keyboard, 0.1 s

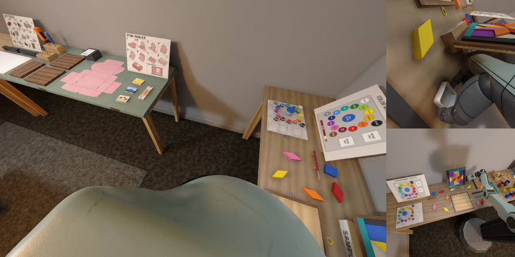R 685 745 -318, 45 88 -13, 26 1 97, 31, tips 20 21 149, 20 89 150, 8 52 85, -13 49 75. Base. Camera 765, 0 82 57, 100 0 0

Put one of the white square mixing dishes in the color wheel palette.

> x15 middle 0 0 -2 ring 0 0 -1
